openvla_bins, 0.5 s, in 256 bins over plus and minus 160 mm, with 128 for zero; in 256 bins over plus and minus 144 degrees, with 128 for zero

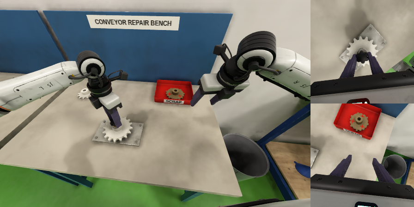R 200 -6 475, -3 39 92, 100 -7 7, 76. L -175 77 492, 0 71 71, 73 48 -48, 40. Base. Head -9 45. Camera 497, 0 -71 -71

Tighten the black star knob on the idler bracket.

128 128 128 128 128 128 152 128 128 129 128 166 166 61 128 128 128 128 128
